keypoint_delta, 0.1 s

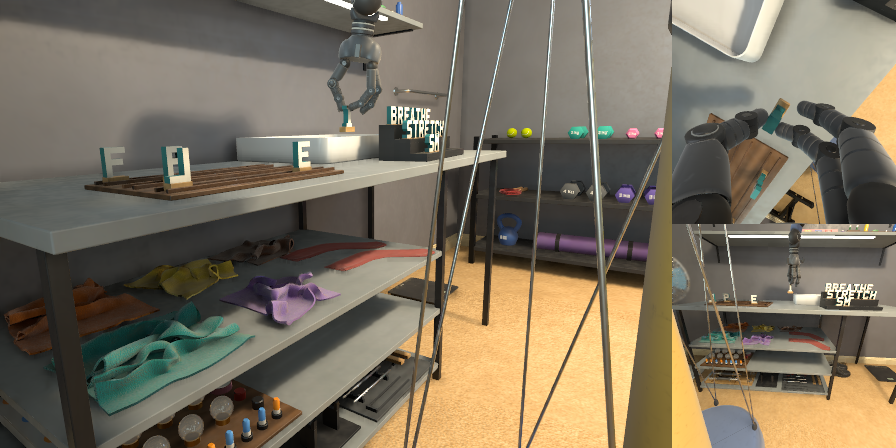R 49 -60 1252, -13 99 11, 97 15 -18, 22, tips 0 -32 176, 15 26 178, -15 -1 171. Base. Camera 906, 0 21 98, 100 2 0

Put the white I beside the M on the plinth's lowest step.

R551494544516504497488499502t500503499i500501500m500497498 B500500500
